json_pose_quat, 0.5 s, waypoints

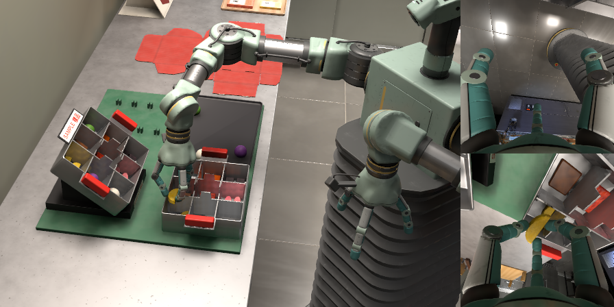R 582 -269 111, 13 15 -98, -76 65 0, 31, tips 0 -24 147, 20 11 146, -20 11 146. L 418 234 310, 0 0 -100, 0 -100 0, 142, tips 0 82 147, 71 -41 147, -71 -41 147. Base. Camera 1261 944 1259, -46 -66 -59, -84 54 4
{"right": {"position": [0.582, -0.269, 0.111], "rotation": [0.091, -0.417, 0.903, 0.042], "gripper": 0.031, "thumb": [0.000, -0.024, 0.147], "index": [0.020, 0.011, 0.146], "middle": [-0.020, 0.011, 0.146]}, "left": {"position": [0.418, 0.234, 0.310], "rotation": [0.000, -1.000, -0.001, 0.001], "gripper": 0.142, "thumb": [0.000, 0.082, 0.147], "index": [0.071, -0.041, 0.147], "middle": [-0.071, -0.041, 0.147]}, "base": [0.000, 0.000, 0.000]}

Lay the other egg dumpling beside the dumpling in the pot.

{"right": {"position": [0.582, -0.269, 0.093], "gripper": 0.016, "thumb": [0.000, -0.020, 0.145], "index": [0.019, 0.008, 0.145], "middle": [-0.019, 0.008, 0.145]}}
